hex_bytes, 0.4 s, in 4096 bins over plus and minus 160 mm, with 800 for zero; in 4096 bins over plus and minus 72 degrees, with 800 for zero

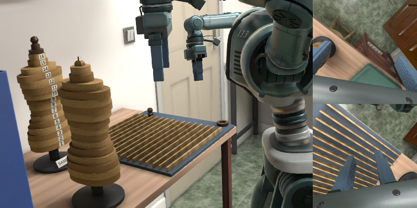R 135 383 1479, 2 96 -27, 25 -27 -93, 33. L -3 186 820, 0 100 0, -12 0 -99, 110. Base. Camera 654, -2 31 95, 100 8 0

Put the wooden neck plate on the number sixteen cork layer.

B3953CA8086785164DB3B800800800800800800000800800800
